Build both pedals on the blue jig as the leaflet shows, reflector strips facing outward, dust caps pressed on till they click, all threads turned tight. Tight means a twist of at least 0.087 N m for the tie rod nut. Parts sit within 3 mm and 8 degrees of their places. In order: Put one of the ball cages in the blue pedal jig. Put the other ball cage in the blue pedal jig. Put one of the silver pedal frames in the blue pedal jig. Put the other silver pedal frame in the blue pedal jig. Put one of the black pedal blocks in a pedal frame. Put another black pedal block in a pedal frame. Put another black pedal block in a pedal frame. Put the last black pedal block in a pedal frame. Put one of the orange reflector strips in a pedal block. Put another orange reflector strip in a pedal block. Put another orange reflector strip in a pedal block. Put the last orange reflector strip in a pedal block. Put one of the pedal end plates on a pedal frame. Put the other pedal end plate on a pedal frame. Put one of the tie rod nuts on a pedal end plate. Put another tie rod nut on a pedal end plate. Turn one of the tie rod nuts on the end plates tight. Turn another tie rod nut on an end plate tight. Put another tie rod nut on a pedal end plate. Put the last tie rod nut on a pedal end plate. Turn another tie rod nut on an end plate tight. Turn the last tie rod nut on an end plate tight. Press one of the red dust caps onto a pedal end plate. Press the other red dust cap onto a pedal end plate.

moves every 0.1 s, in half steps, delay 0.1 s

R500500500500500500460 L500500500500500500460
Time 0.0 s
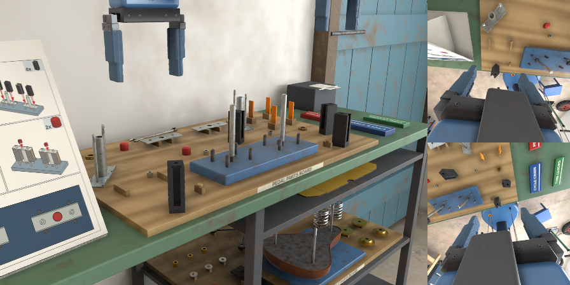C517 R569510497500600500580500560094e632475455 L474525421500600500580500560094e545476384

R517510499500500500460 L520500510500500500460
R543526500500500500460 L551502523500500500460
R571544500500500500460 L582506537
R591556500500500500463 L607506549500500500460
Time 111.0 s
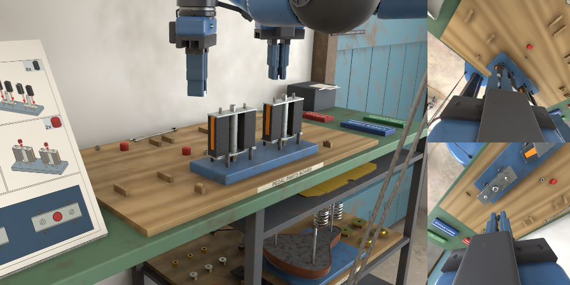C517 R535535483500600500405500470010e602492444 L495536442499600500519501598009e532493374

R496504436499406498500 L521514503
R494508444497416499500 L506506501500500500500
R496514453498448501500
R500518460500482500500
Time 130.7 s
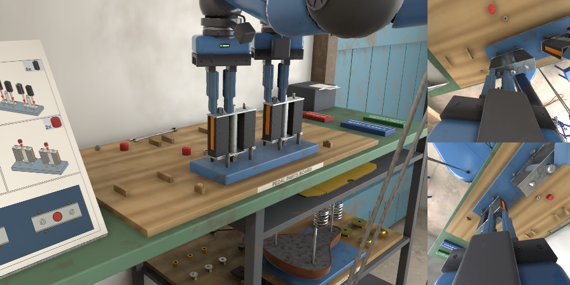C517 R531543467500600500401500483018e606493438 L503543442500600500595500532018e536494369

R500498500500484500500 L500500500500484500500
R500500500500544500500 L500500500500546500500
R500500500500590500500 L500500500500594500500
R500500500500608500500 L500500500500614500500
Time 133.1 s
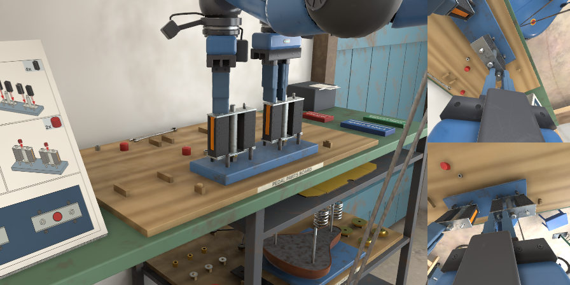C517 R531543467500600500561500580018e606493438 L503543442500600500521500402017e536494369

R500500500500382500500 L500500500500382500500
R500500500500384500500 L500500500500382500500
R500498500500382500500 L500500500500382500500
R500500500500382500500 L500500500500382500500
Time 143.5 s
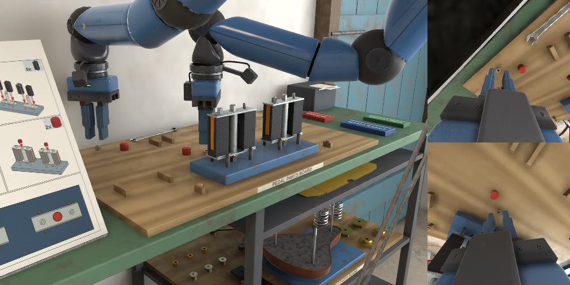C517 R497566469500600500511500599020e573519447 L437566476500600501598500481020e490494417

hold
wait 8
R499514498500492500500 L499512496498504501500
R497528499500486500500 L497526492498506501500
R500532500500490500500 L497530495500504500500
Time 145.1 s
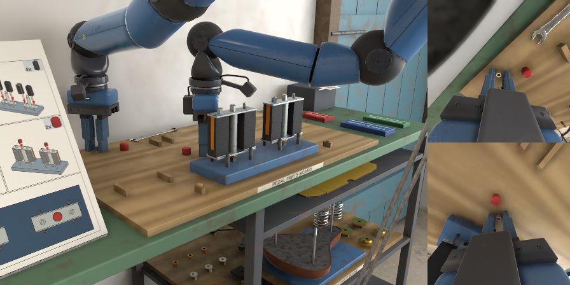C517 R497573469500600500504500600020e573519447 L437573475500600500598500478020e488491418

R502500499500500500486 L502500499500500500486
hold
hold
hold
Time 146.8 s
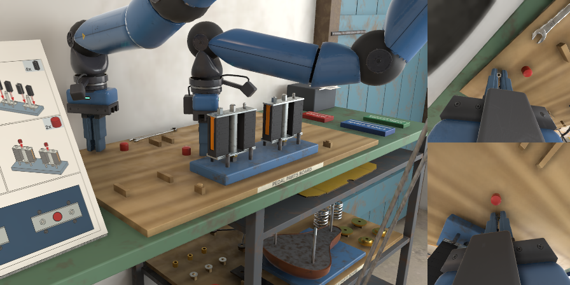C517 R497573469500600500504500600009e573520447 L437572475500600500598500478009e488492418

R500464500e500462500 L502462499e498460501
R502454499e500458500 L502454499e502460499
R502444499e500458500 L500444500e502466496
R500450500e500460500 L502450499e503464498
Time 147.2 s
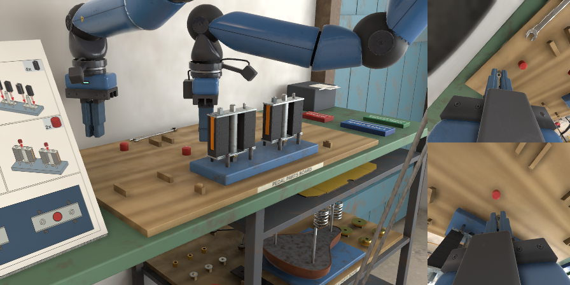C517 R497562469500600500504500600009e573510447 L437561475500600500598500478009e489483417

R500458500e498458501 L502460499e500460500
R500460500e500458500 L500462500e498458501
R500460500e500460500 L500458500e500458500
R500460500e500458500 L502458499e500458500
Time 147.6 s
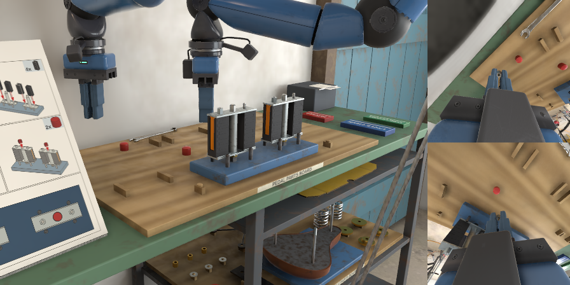C517 R497554469500600500504500600009e573503447 L437553475500600500598500478009e489476417

R502456499e500458500 L502458499e500458500
R502456499e500458500 L502458499e500458500
R500456500e500458500 L500456500e500458500
R500460500e500460500 L500458500e498458501
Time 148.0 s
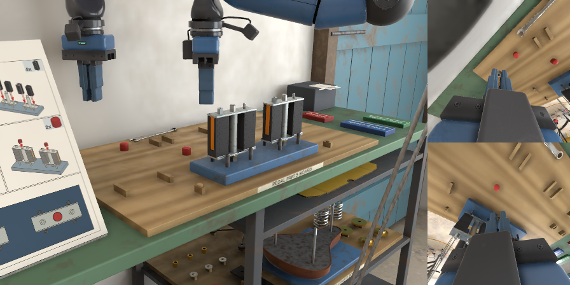C517 R497544469500600500504500600009e573493447 L437544475500600500598500478009e489467417

R500460500e500460500 L500458500e500458500
R500462500e500460500 L500462500e498458501
R500468500e500460500 L502468499e497454502
R502480499e502470499 L502480499e496460505
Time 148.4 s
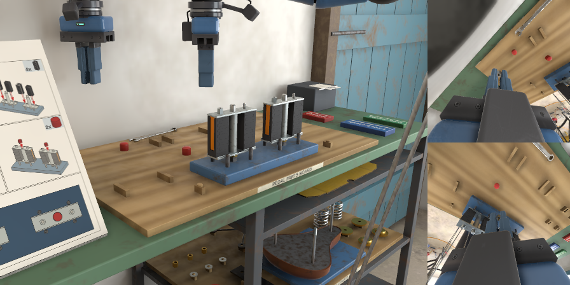C517 R497535469500600500504500600009e573482447 L437535475500600500598500478009e489455418

L500492500
hold
hold
hold
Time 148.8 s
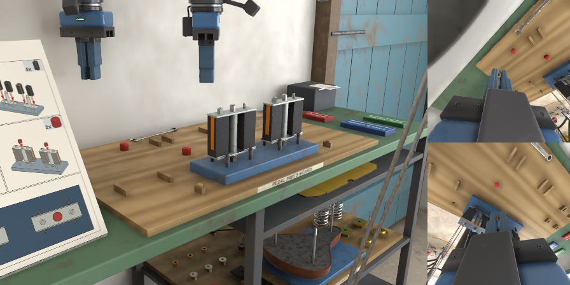C517 R497534469500600500504500600009e573481447 L437534475500600500598500478009e488453418

hold
R520498501500472500500
R541498504500440500500
R557500506500420500500
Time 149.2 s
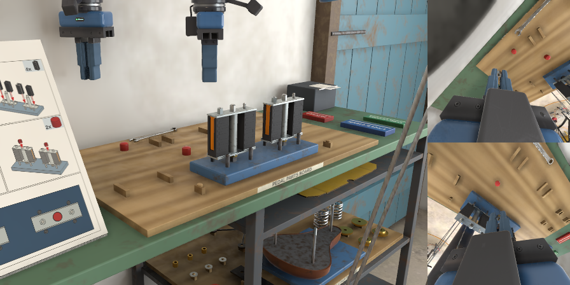C517 R499534469500600500489500599009e575481446 L437534475500600500598500478009e488453418

R562500507500410500500 L504498499500498500500
R559502507500414500500 L524500494500488500500
R554502506500422500500 L546502487500476500500
R551500505500424500500 L562504478500464500500
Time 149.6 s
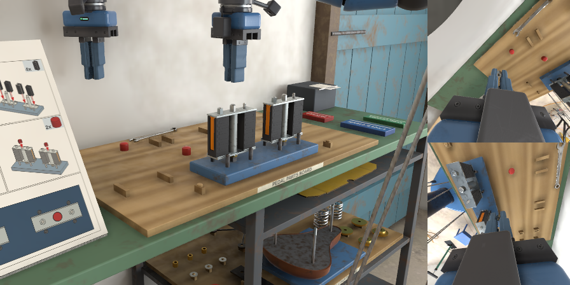C517 R512534471499600500432500573009e586487445 L440534474500600500599500485009e490457416

R554500506502420499500 L582504473500452500500
R558502508502416499500 L604506468500444500500
R559502507500410500500 L616508465500438500500
R559502507499406498500 L619508463499434498500
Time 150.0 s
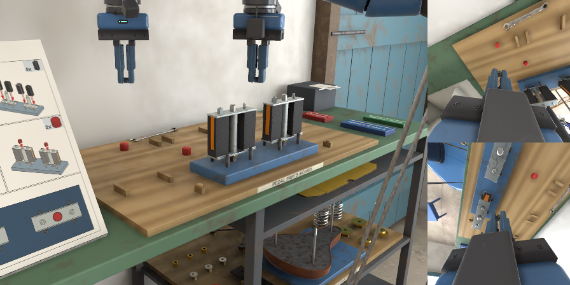C517 R526535473499600500401499510009e598491442 L463535467499600500596501528009e510479402

R555502504499402498500 L622508461499432498500
R549502506500402500500 L624508462499430498500
R544504505500408500500 L622508464499430498500
R544506505500418500500 L619508463499432498500
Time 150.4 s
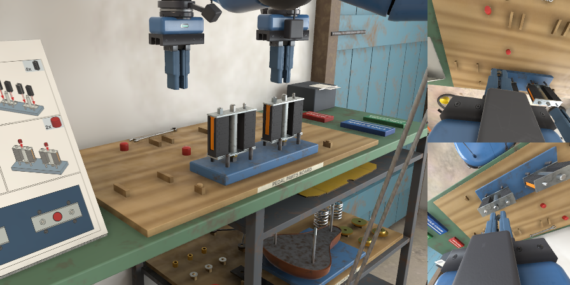C517 R536535474500600499414499449009e605493440 L486537461499600500574501567009e522487392

R543514503500450500500 L610508464500438500500
R538518504 L596506468500446500500
R524512504502498499500 L570504479501460497500
L545504488501474497500
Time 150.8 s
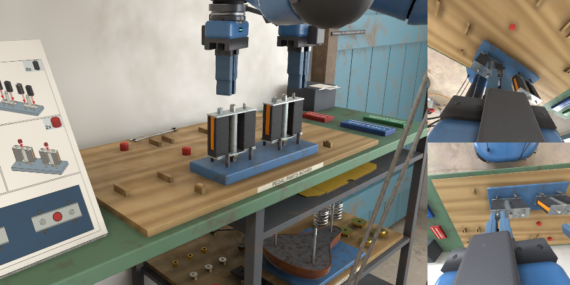C517 R545538475500600500434500425009e613494437 L510538453499600500536500593009e534492378

L520502494499488498500
hold
hold
hold
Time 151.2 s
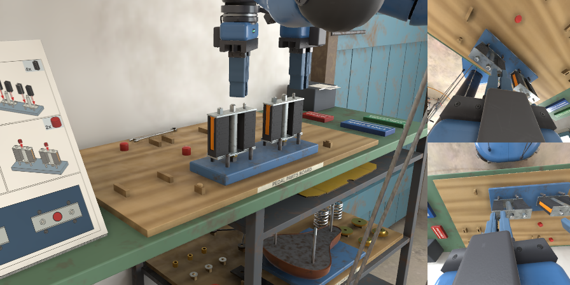C517 R545538475500600500434500425009e613494437 L512538452500600499531501595009e535493377

hold
hold
hold
hold
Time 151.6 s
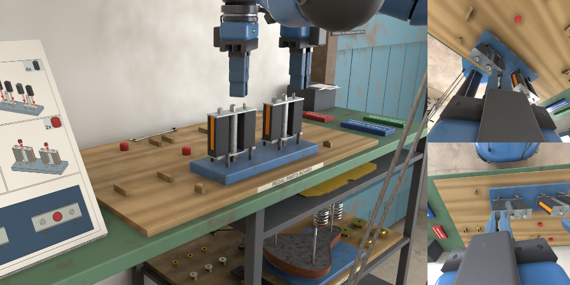C517 R545538475500600500434500425009e613494437 L512538452500600499531501595009e534493377

R493504507 L517504496
R487508513 L531510492503498501500
R489508509499500503500 L523510492
R497508502 L509508496
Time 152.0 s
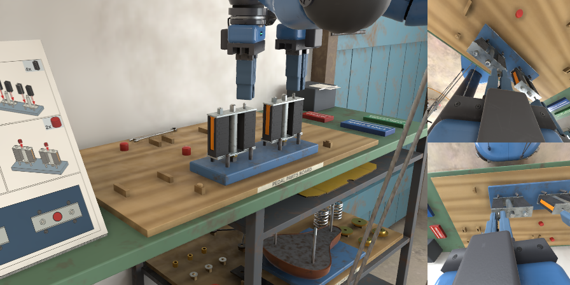C517 R543540477500600500434500425009e612494438 L516540451500600500530500595009e536493375

R502508499 L502508499
R502510499 L500510500
R500512500 L500512500
R500516500 L499516498
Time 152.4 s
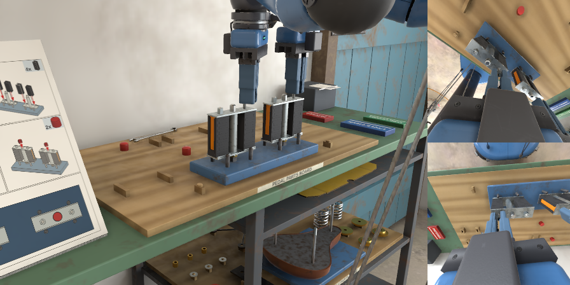C517 R543541477499600500434499425009e612494437 L517541451500600501530499595009e536493374

R499516498 L499518498
hold
hold
hold
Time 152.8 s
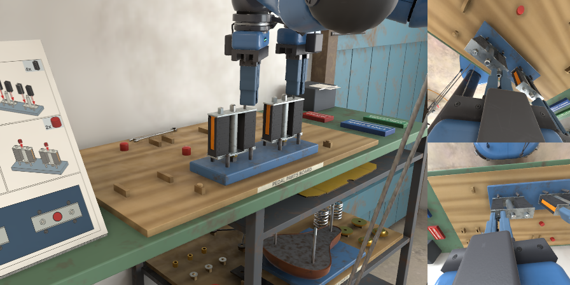C517 R543542477499600500433499425010e612494437 L517542451499600501530499595010e536493374

R499490498499500498500 L494488499
R500470500 L493466500
R503462501 L489462505
R508474497 L487476506
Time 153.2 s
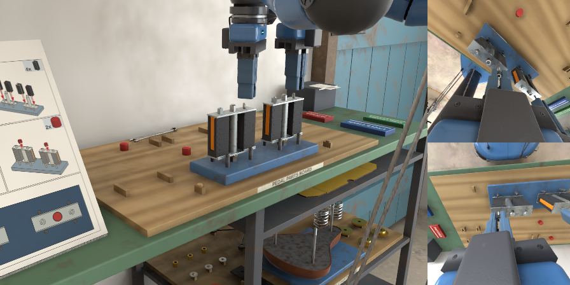C517 R543538477499600500434499425009e612494437 L516538452500600501530499595009e536493374

R508498497 L491500504
R503516498 L492518503
R502514499
L498504501
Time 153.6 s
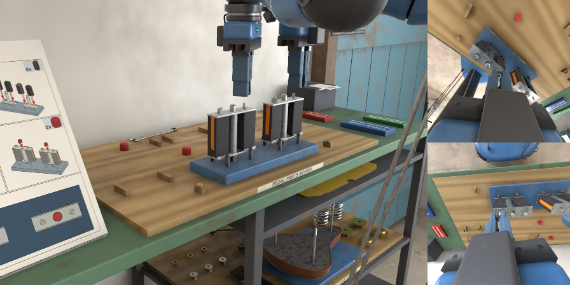C517 R544538476500600500434499425009e612494437 L513538452500600500530500595009e535493376

hold
R500500500
L500500500
hold
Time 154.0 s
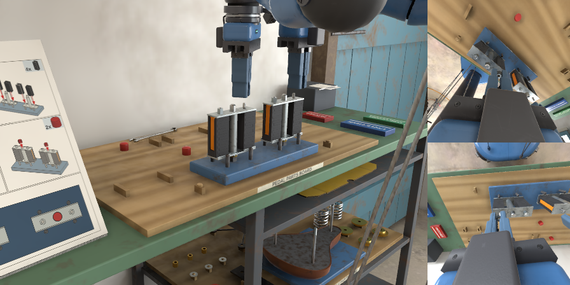C517 R544538476500600500434499425009e613494437 L513538453500600501530500595009e535493376

hold
R494504502 L511504495
R489508502 L521508491497502499500
R492508503502500499500 L516508492
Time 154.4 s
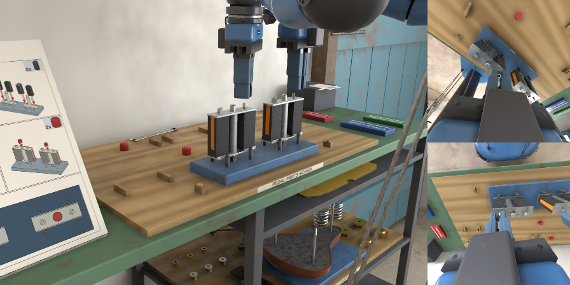C517 R543539477500600500434499425009e612494437 L515539452500600500530500595009e535493376

R498508501 L505508497
R500508500 L500508500
R502510499 L500510500
R502512499 L500512500
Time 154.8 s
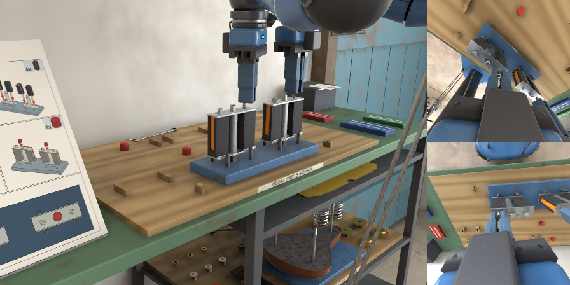C517 R543541477500600500434500425009e612494438 L516541451500600499531501595009e536493375

R500514500 L500514500
R500510500 L500510500
hold
hold
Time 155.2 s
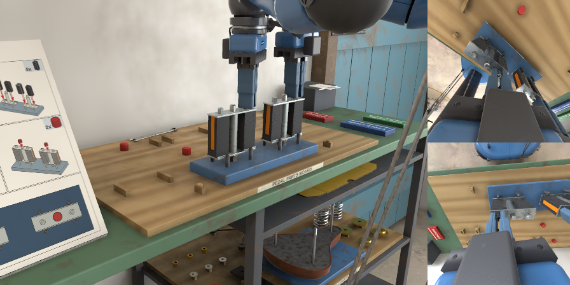C517 R543543477500600500434500425010e612494437 L516543451500600499531501595010e536493375

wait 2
R500500500500544500500 L499500498500548500500
R500500500500590500500 L498500497500596500500
R500500500500606500500 L498500497500612500500
R500500500500606500500 L496500498500614500500
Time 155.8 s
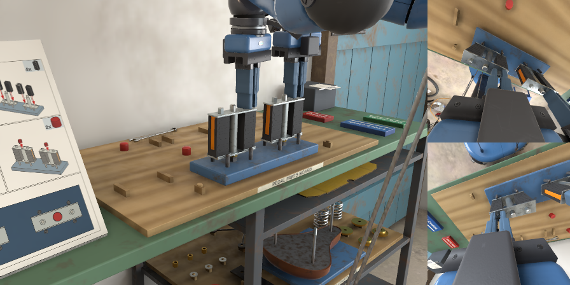C517 R543543477500600500413500451009e612494437 L516543451500600499562500578009e536493374

R500500500500606500500 L496500498502614499500
R500500500500606500500 L497500499502614499500
R500500500500608500500 L497500502500614500500
R500500500502608499500 L497500502500614500500
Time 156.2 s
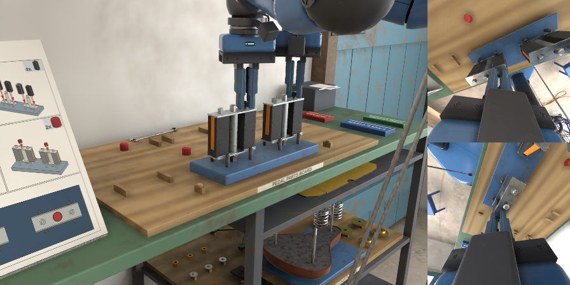C517 R543543477500600500405500530009e612494438 L515543450500600500600500503009e536493374

R500500500502606499500 L497500502500616500500
R500500500500606500500 L497500502502616499500
R500500500500606500500 L499500503502614499500
R500500500500606500500 L499500503500614500500
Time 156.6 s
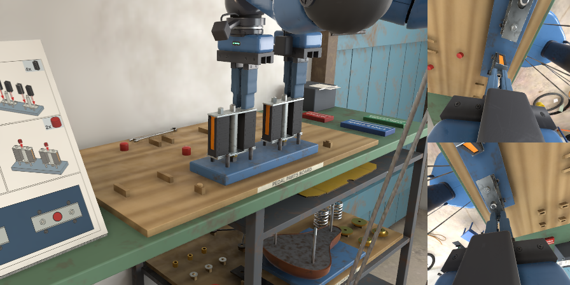C517 R543543477500600500466500594009e612494437 L514543451500600500558500418009e535493375

R500500500500608500500 L501500504500616500500
R500500500500608500500 L502500503499614498500
R500500500500606500500 L502500503499614498500
R500500500500606500500 L504500502501614497500
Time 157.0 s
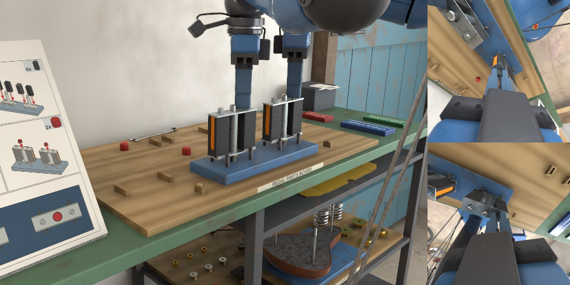C517 R543543477500600500545500589009e612494437 L514543452499600499475499403009e535493376

R500500500500606500500 L504500502501614497500
R502500499500600500510 L503500501500608500510
R502500499500562500508 L503500501500566500508
R500500500500514500500 L502500499499516498500
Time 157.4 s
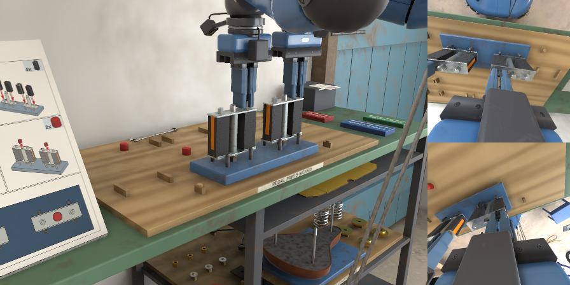C517 R543543477500600500591500541009e612494437 L514543453500600500416500446009e535493376

R500500500500454500500 L501500497499454498500
R500500500498406501500 L498498497500406500500
R500498500500386500500 L499498496500386500500
R500498500500382500500 L499500496500382500500
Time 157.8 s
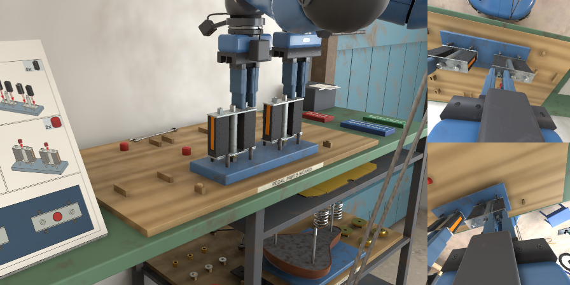C517 R543543477500600500577500564017e612494437 L515543452500600500433500426017e535493376

R502500499499382498500 L501500497498382501500
R500500500500382500500 L502500499498382501500
R500500500500384500500 L502500499501382502500
R500500500500382500500 L503500498501382502500
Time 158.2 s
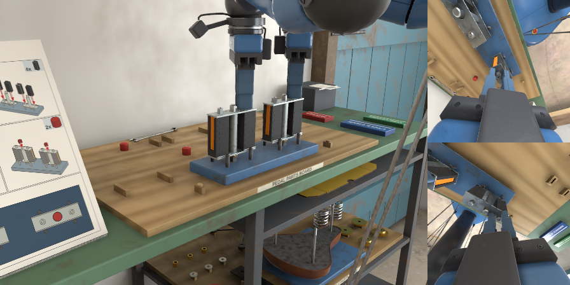C517 R543543477500600500487500599017e612494437 L515543452500600499527499404017e536493375

R500498500500382500500 L502498499500382500500
R500498500500382500500 L502498499500382500500
R500500500500382500500 L501500502500382500500
R500500500500382500500 L501500502500382500500
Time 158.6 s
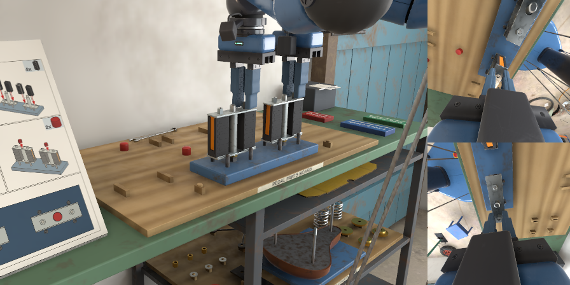C517 R543543477500600500421500561017e612494438 L515543451500600500587500451017e536493375

R500500500500384500500 L501498502500384500500
R502500499500390500489 L500498500500392500489
R502500499500430500500 L500500500500430500500
R499500498500484500500 L500500500500484500500
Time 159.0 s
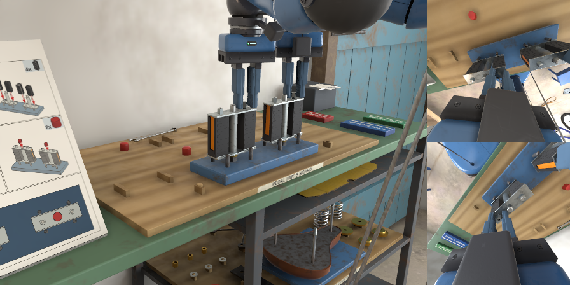C517 R543543477500600500404500472017e612494438 L515543452500600500591500541017e536493375

R500498500500546500500 L500500500500546500500
R500500500500596500500 L500500500500594500500
R500500500501616502500 L500500500500614500500
R500500500501618502500 L500500500500618500500
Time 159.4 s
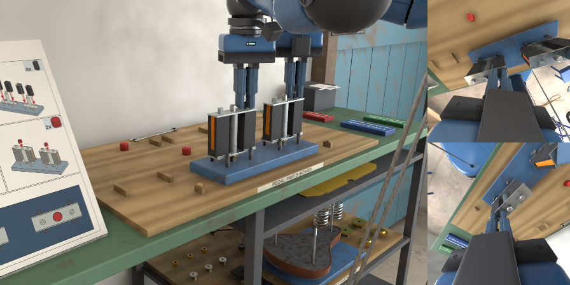C517 R543543477500600500400500505010e612494438 L515543452500600500599500511010e536493375

R500500500500618500500 L500498500500618500500
R500500500500618500500 L500498500499618498500
R500500500500618500500 L500500500499618498500
R500500500500618500500 L502500499500618500500
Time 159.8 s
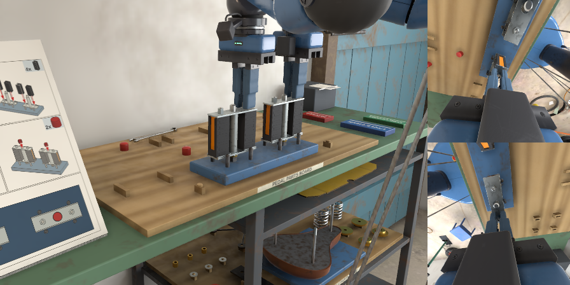C517 R543543477500600500451500587010e612494437 L515543452500600499562499421010e535493375

R500500500500618500500 L502498499502618499500
R500498500500616500500 L502498499499618498500
R500498500500616500500 L502500499499618498500
R500500500500618500500 L502500499500618500500
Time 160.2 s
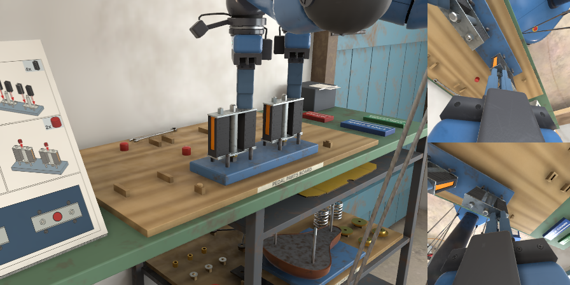C517 R543543477500600500527500596010e612494437 L515543452500600499488499401010e536493375

R502500499500620500500 L502498499500618500500
R502498499500610500510 L502498499499610498510
R500498500500568500508 L502498499499568498508
R500498500500516500500 L502498499500516500500
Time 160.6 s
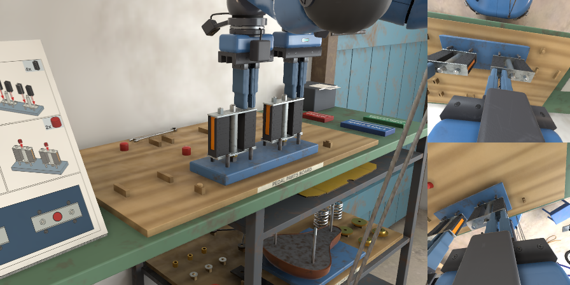C517 R543543477500600500591500541010e612494438 L515543452500600500416499445010e536493375

R502500499500454500500 L502500499500454500500
R502500499500406500500 L500500500500406500500
R500500500500386500500 L500500500500386500500
R500500500500382500500 L500500500500382500500
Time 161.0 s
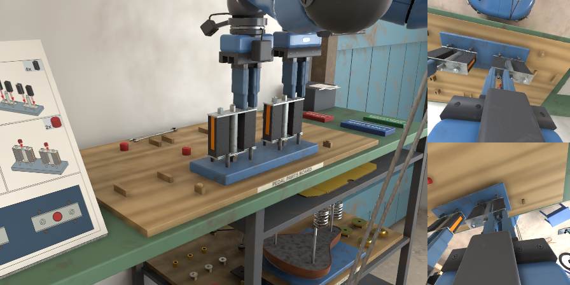C517 R543543477500600500570500571018e612494438 L515543452500600500442500419018e536493375

R500500500500382500500 L500500500500382500500
R500500500500382500500 L500498500500382500500
R500498500500382500500 L500498500500382500500
R500498500500382500500 L500500500500382500500
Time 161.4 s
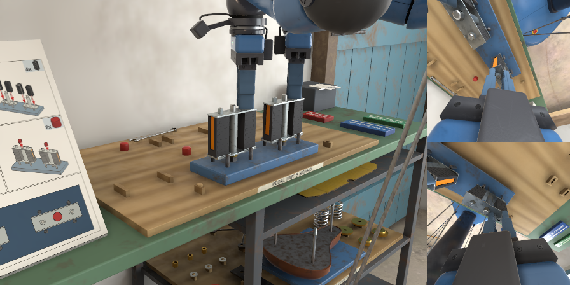C517 R543543477500600500499500600018e612494438 L515543452500600500517500401018e536493375

R500500500500382500500 L500500500500382500500
R500500500500382500500 L500500500498382501500
R500500500500382500500 L500500500498382501500
R500500500500382500500 L500500500500382500500
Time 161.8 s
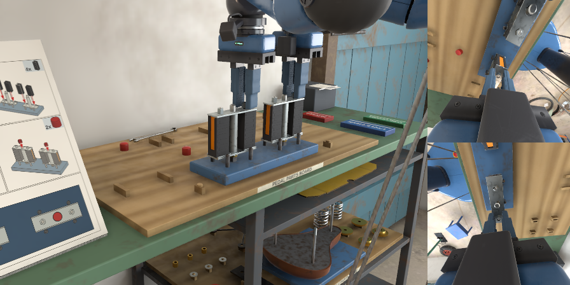C517 R543543477500600500421500561018e612494438 L515543452500600499587500452018e536493375

R502500499500384500500 L502500499500382500500
R501498497500390500489 L502498499500390500489
R499498498500432500500 L500498500500432500500
R500500500500476500500 L499500498500476500500
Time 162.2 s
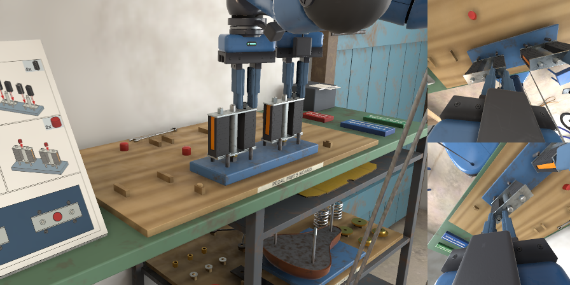C517 R543543477500600500402500479018e612494438 L515543452500600500593500536018e536493375

hold
hold
R500500500
hold
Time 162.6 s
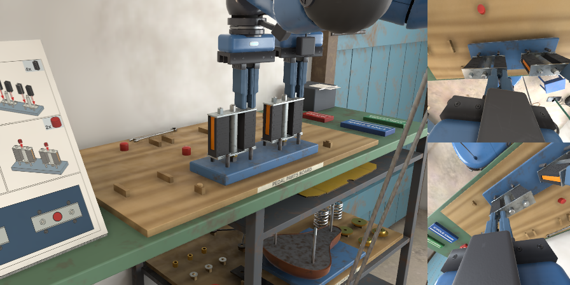C517 R543543477500600500405500469010e612494438 L515543451500600500589500546010e536493375

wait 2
R500500500500550500500 L500498500500550500500
R500500500500600500500 L500498500500600500500
R500500500500616500500 L501498502500616500500
R500500500500616500500 L501498502500618500500
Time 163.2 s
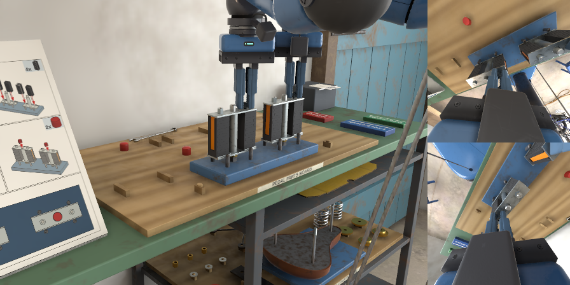C517 R543543477500600500401500516010e612494438 L515543451500600499600500499010e536493375

R500500500500618500500 L501498502502618499500
R500500500500618500500 L503498501502618499500
R500500500500618500500 L503498501500618500500
R502500499500618500500 L503498501500618500500
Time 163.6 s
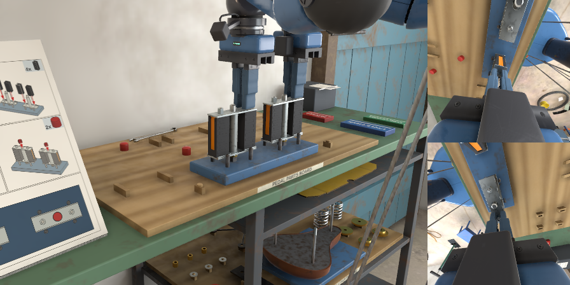C517 R543543477500600500461500592010e612494438 L515543452499600500553500415010e536493375

R502500499500618500500 L503498501499618498500
R500500500500616500500 L503498501499618498500
R500500500500618500500 L503498498499618498500
R502500499500618500500 L503498498501616497500
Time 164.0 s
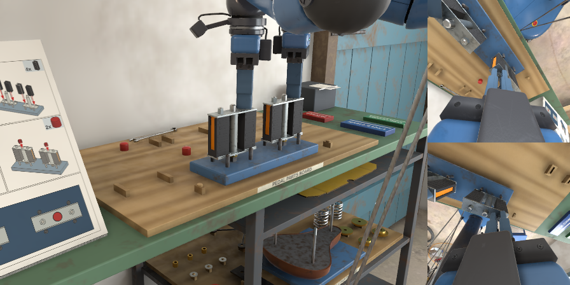C517 R543543477500600500537500593010e612494438 L515544452499600499477499403010e536493375

R502500499501618502500 L503498498499618498500
R502498499501610502510 L503498498499610498510
R500498500500568500508 L503498498499568498508
R500498500500516500500 L502498496500516500500
